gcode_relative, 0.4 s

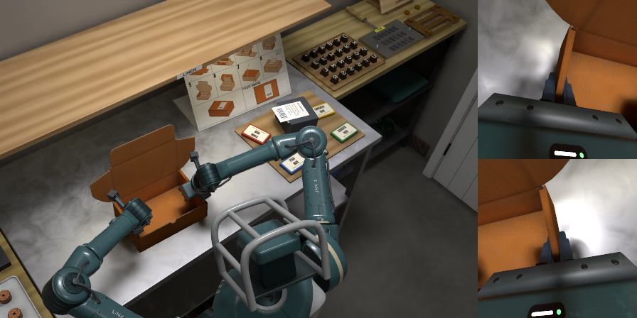R 494 -118 32, 45 -3 -89, -6 -100 1, 10. L 506 111 34, 46 -2 -89, -5 -100 0, 10. Base. Camera -332 475 1377, 48 -45 -75, -63 -77 7

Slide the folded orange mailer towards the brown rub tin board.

T1 G91 G1 X0.0 Y0.0 Z0.0 A0.0 B0.0 C0.0 S8.7
T2 G91 G1 X0.3 Y-0.6 Z0.0 A0.0 B0.0 C0.0 S8.9
M100 (base) -0.9 -3.3 0.1
